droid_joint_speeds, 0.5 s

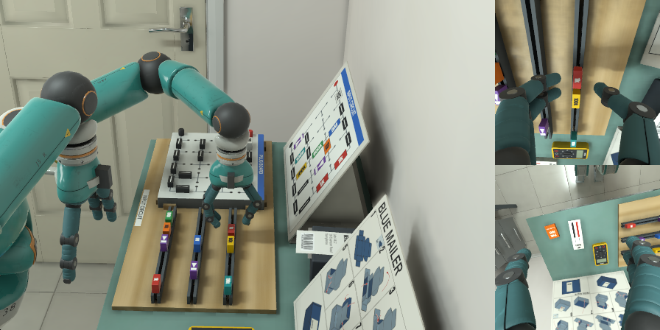R joints 148 71 -74 107 131 -107 -14, 372 -146 305, 0 0 -100, 0 100 0, 126, tips 0 -75 146, 12 74 147, -12 74 147. L joints 113 77 -76 102 -78 90 59, 518 253 82, 0 -1 -100, 99 15 0, 45, tips 0 32 145, 12 -30 146, -12 -31 147. Torso joints 390. Base. Camera 730 -906 931, -13 84 -52, 99 16 2

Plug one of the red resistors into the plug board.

[0.00, 0.00, 0.00, 0.00, 0.00, 0.00, 0.00, 0.00, 0.000, 0.000, 0.000, 0.000, 0.000, 0.000, 0.000, 0.000, 0.000, -0.06, -0.01, -0.01, 0.02, -0.04, -0.06, 0.01, 0.83, 0.000, -0.022, 0.001, 0.000, 0.025, 0.001, 0.000, 0.024, 0.000, 0.000, 0.000, 0.000, 0.000]
